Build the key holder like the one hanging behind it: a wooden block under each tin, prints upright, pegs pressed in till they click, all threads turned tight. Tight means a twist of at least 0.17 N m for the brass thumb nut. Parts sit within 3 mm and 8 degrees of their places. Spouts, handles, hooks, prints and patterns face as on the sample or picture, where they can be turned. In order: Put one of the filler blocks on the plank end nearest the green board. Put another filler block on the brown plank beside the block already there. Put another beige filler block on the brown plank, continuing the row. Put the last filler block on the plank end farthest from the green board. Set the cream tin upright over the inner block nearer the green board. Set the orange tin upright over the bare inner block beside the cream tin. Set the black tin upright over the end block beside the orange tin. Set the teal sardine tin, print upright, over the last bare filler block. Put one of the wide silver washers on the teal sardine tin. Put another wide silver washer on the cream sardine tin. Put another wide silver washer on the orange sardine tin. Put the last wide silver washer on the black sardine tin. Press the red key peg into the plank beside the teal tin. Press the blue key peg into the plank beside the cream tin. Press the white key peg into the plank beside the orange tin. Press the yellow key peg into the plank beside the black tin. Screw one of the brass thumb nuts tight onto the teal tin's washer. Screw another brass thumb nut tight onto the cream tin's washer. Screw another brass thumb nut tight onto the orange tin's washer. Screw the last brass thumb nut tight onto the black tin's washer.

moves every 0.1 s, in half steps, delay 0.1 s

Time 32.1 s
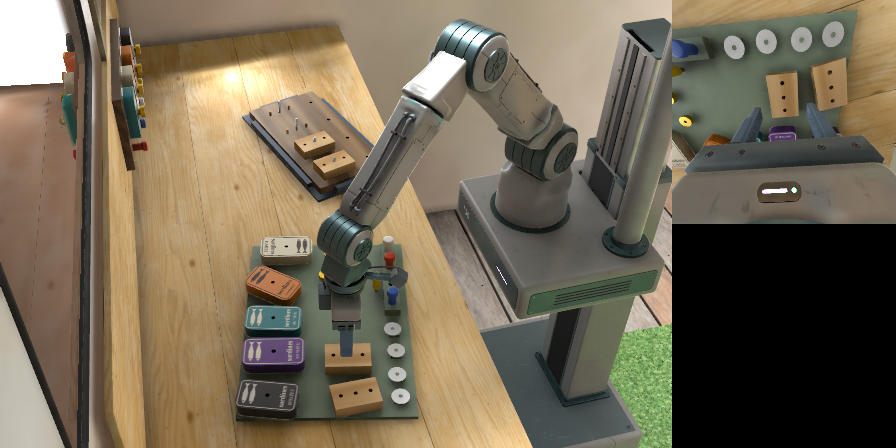C541 R500777485500600500502500400064e552665537

R503566500
R501556501
R501540501
hold
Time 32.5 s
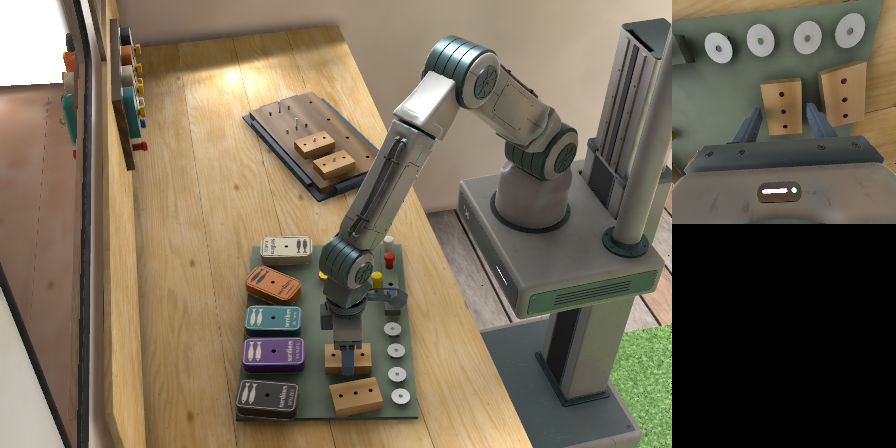C541 R500788485501600500502500400064e548670533

R503506500
hold
R501502501499500501484
R501500501
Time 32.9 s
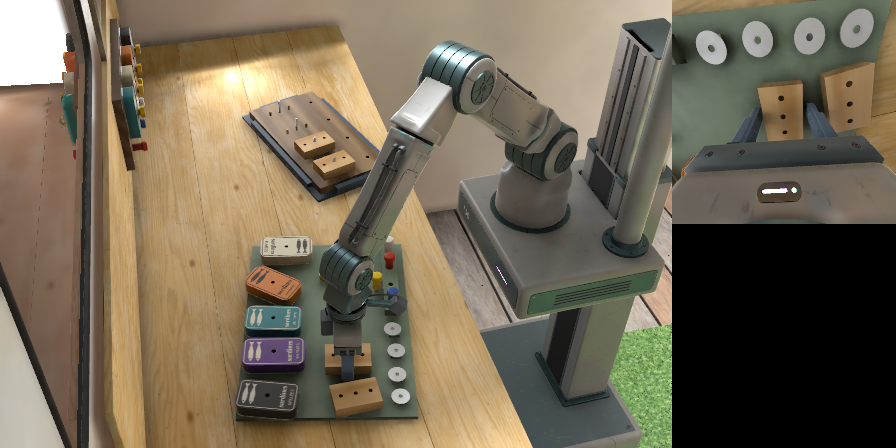C541 R500790485500600500502500400064e548670533

hold
hold
R503500500501500501495
hold
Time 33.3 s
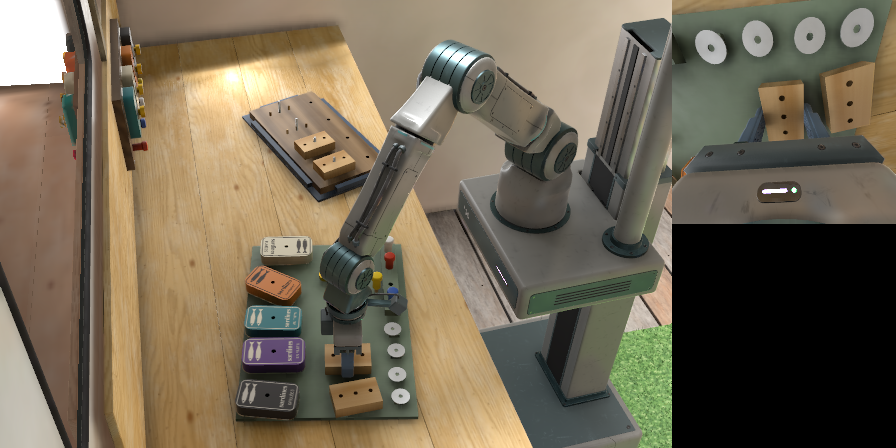C541 R500790485500600499502499400051e548670533

hold
hold
R503480503500500500507
R503454503
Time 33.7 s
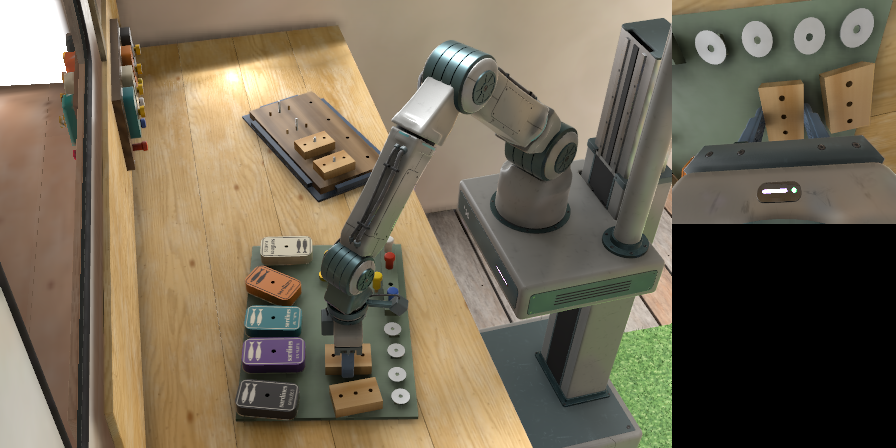C541 R500790485499600500502500400051e549669533

R501422513
R500408527
R496412555500496500500
R493432582501494499500
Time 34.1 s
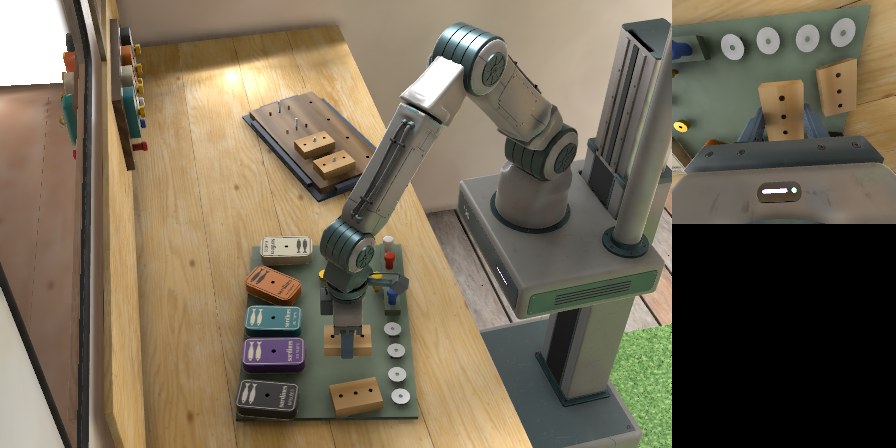C541 R499774488499600500502500400051e555661542

R488460603501492499500
R487480611500492500500
R487494614500492500500
R489500616500492500500
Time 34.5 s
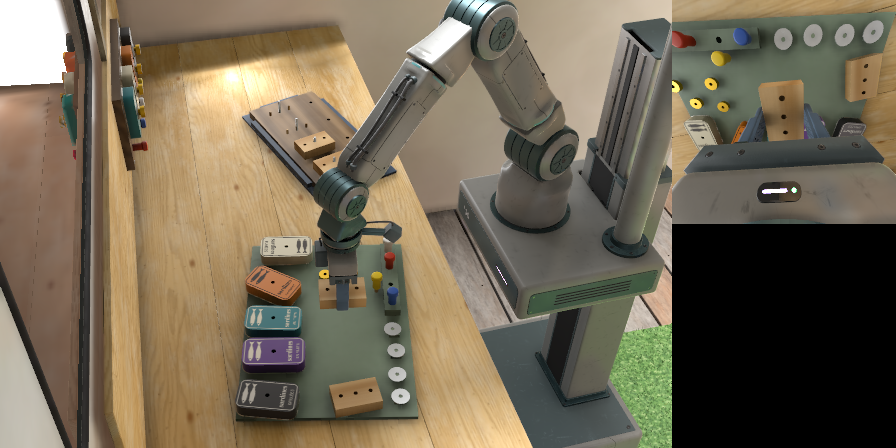C541 R497766509499600500508500400051e558654554

R487502617501490499500
R487500617501490499500
R487500614500490500500
R487500614500490500500
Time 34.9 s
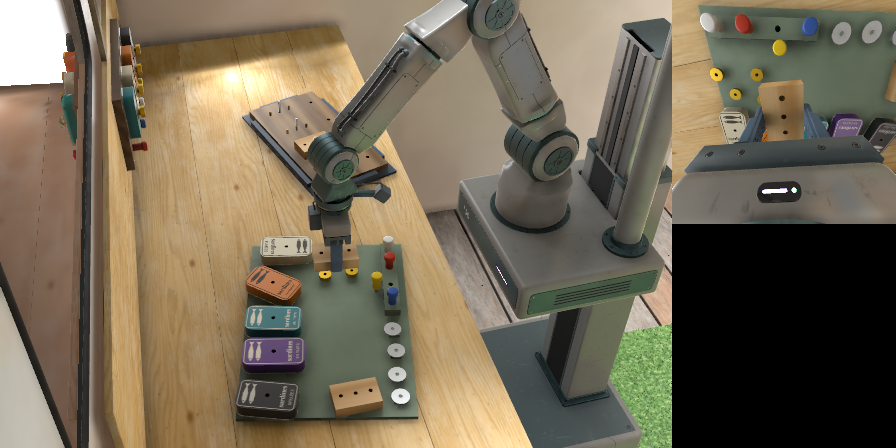C541 R493766533500600500515500401051e560651564

R487502617500490500500
R487500617500490500500
R489502616500490500500
R487500614501488501500
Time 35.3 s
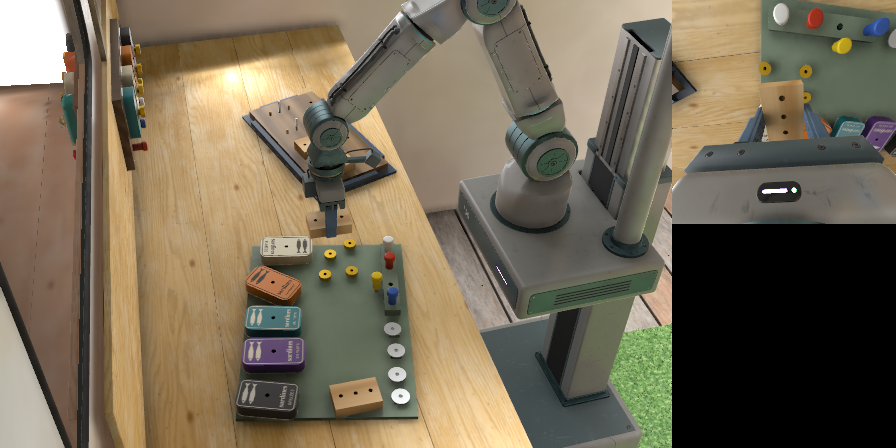C541 R490766556500600499522499402051e560650573

R486500615501488501500
R486500615500490500500
R486502615500490500500
R487502614500490500500
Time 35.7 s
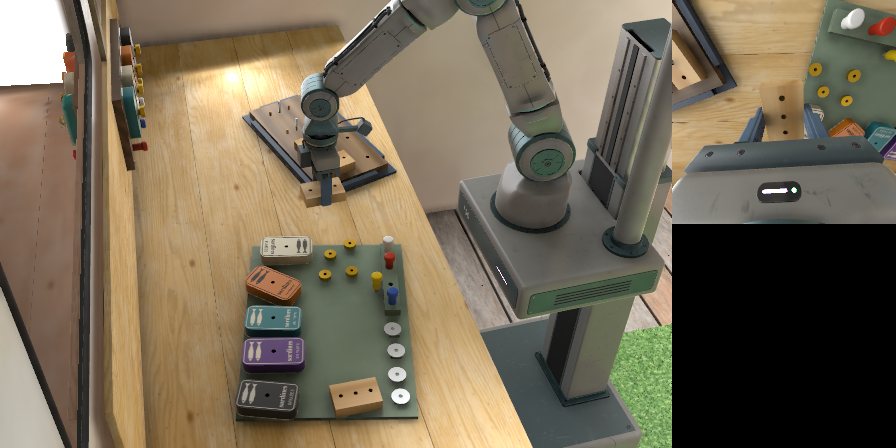C541 R487766580500600499529499404051e558651581

R489500616501488499500
R489498616501490501500
R486500615501490501500
R487500614500490500500
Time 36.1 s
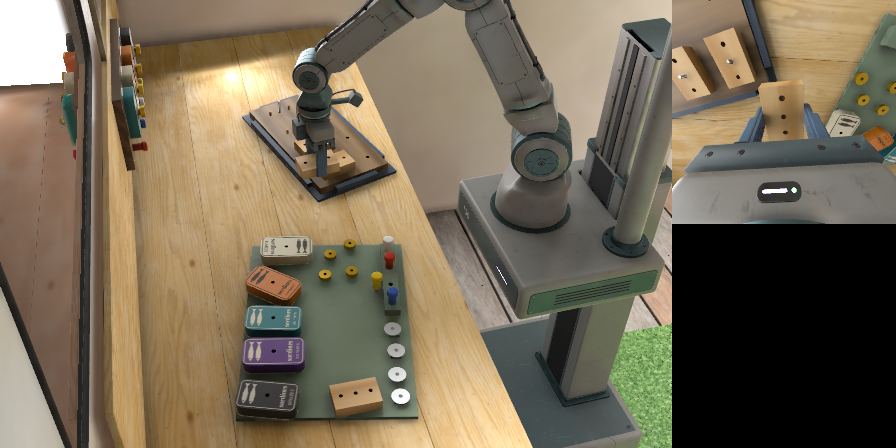C541 R483766603500600500536500407051e555653589

R487502614500490500500
R487502617500490500500
R489500616501490501500
R487500614501492501500
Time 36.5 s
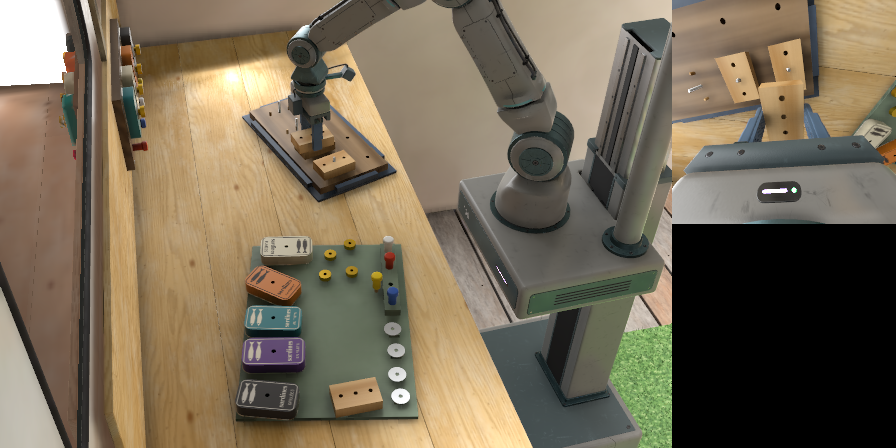C541 R480766627500600500543499410051e550658600

R487500614501492501500e467544562
R487502614500492500500
R489504610500492500500
R488506597500494500500
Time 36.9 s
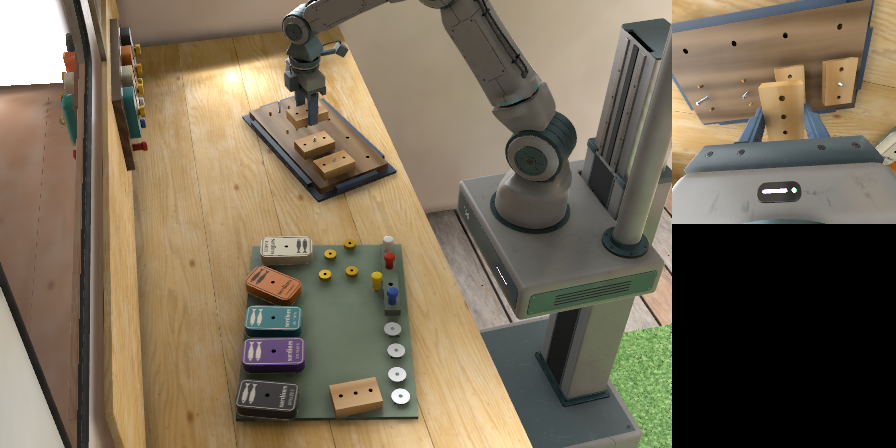C541 R477766650500600500549500413051e546665612

R491510573501496501500
R496514549
R499510523
hold
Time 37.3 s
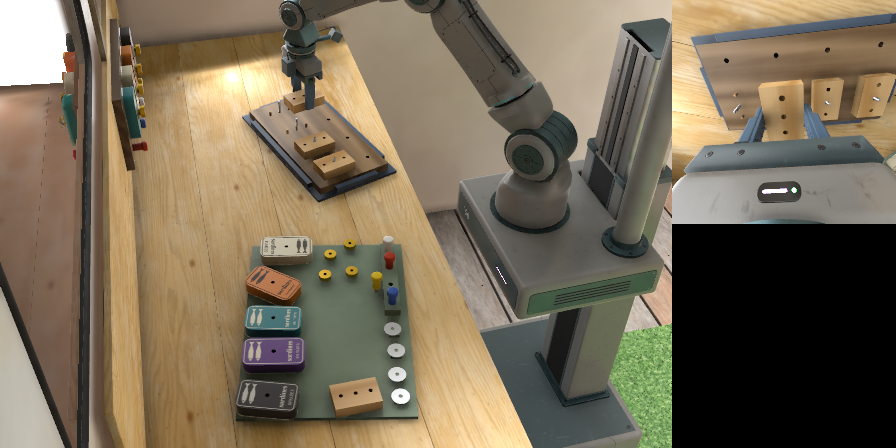C541 R475768664500600500551500414051e543671619

hold
hold
R503502500
hold
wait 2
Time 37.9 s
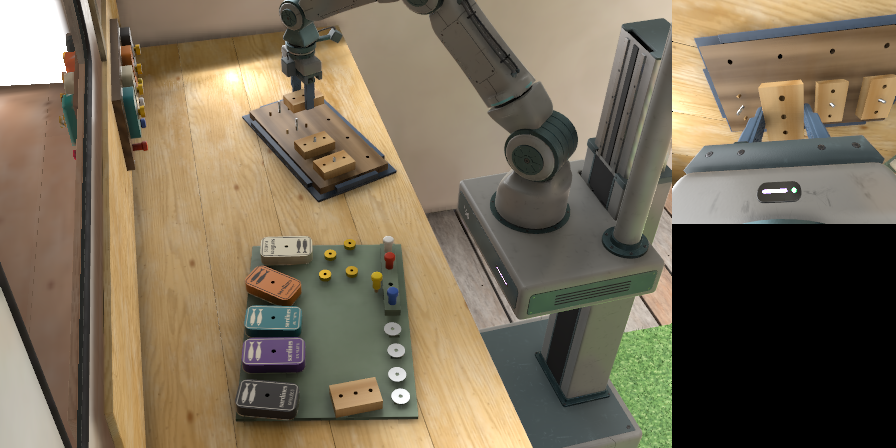C541 R475769664500600500551500414051e543671619

R488514492
R475530485
R474544483
R486542491
R497534497
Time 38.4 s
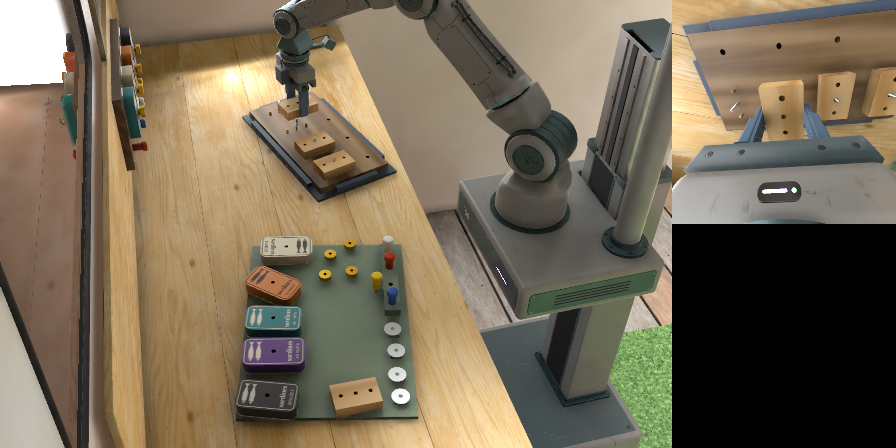C541 R470775662500600500551500414051e539675619

R500524500
R503514500
hold
R503500500
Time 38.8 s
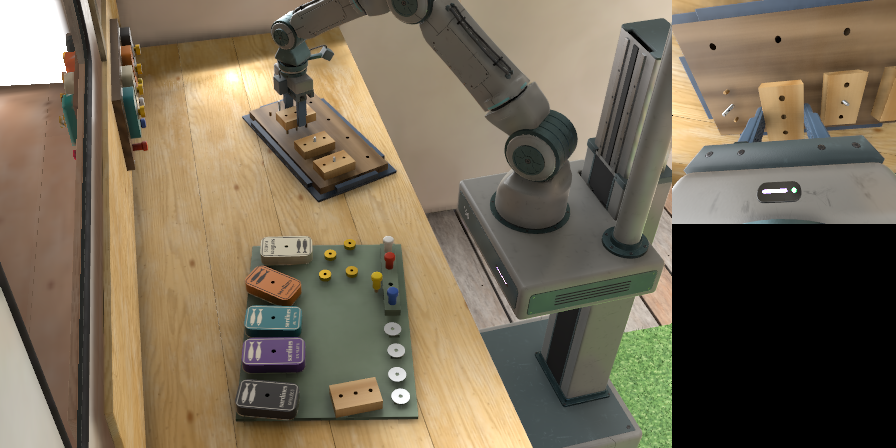C541 R470779661500600500551500414051e538676620

hold
R503502500
R503514500
R503526500
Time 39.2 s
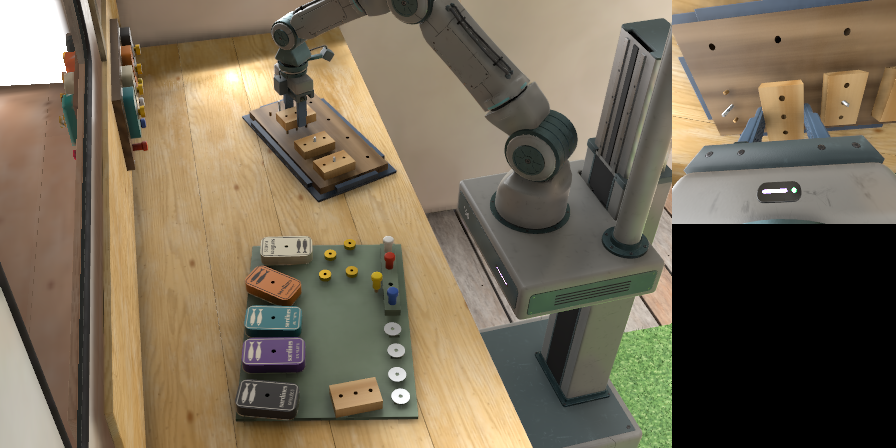C541 R470780661500600500551500414051e538677620

R501530501
R503524500
R503520500
R503518500
